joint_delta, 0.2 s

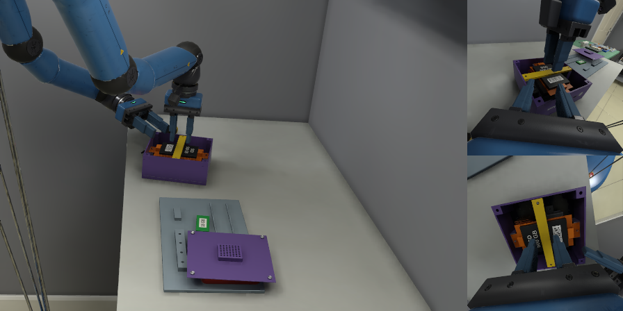R joints -26 26 66 0 -92 -23, 538 7 98, 0 0 -100, -75 66 0, 32. L joints 13 15 49 77 -81 65, 527 101 86, 26 -93 -26, -96 -27 -1, 44. Torso joints 842. Base. Camera -377 -1256 735, 61 69 -40, 78 -62 11

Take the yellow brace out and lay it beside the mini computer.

R500505480500515495500 L498502494492506500501 B500500500
